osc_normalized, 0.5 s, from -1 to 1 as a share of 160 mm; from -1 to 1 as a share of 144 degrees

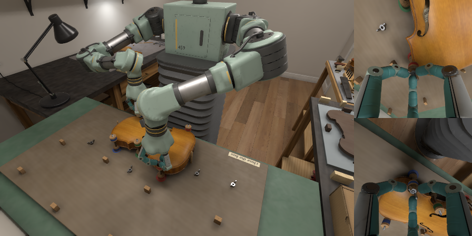R 363 -123 916, 0 0 -100, -2 100 0, 26, tips 0 -23 133, 17 10 131, -17 9 131. L 560 111 916, 0 0 -100, -100 -6 0, 12, tips 0 15 132, 11 -10 130, -11 -6 133. Base. Camera 849 332 1392, -69 -37 -62, -47 88 0

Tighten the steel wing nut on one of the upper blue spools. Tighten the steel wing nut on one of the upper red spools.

[-0.001, -0.003, 0.003, 0.001, -0.001, 0.258, 0.46, 0.000, 0.002, -0.009, -0.008, -0.006, -0.001, 0.001, -0.003, -0.004, -0.001, 0.000, 0.005, 0.000, 0.000, 0.263, 0.43, 0.000, 0.057, 0.001, 0.077, -0.025, 0.012, -0.076, -0.045, -0.004, 0.000, 0.000, 0.000]
